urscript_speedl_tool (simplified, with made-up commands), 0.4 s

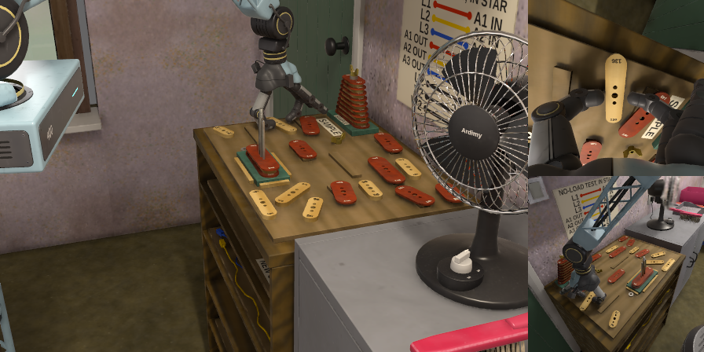R 36 621 1664, 7 100 6, 83 -9 55, 35, tips 0 -31 158, 30 125 157, 0 28 160, -30 124 158. Camera 642, -1 42 91, 100 1 0

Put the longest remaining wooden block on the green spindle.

speedl(in_tool([-0.001, 0.001, 0.003, 0.00, 0.00, 0.00]), a=5)
rq_move(213)
set_thumb([0.000, 0.015, 0.001])
set_index([0.000, 0.000, 0.000])
set_middle([0.000, -0.018, 0.000])
set_ring([0.000, 0.000, 0.000])
